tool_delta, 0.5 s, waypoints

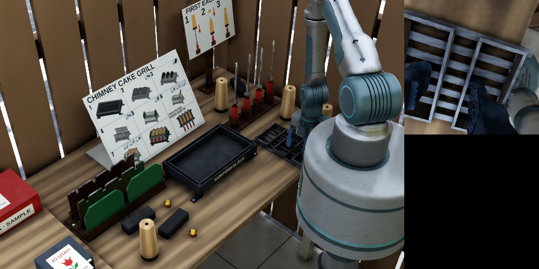R 359 1303 1439, 0 100 0, 73 0 -68, 50. Base. Camera 1325, 0 65 76, 100 0 0

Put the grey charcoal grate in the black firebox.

R500495508500500500500
